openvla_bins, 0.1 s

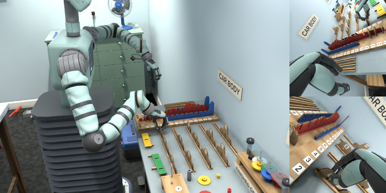R 76 150 1346, 9 90 44, 98 -14 10, 6, tips 13 30 104, 18 49 105, 3 47 105. L 52 -106 1624, 5 90 43, -76 -25 60, 30, tips 12 -18 105, 18 -60 106, 4 -61 105. Base. Camera 751, -5 -90 -43

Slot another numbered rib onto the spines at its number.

128 128 128 128 127 128 2 128 129 128 128 127 128 128 127 128 128 128 128 128 128 128 95 128 128 128 128 128 128 128 128 128 128 128 128
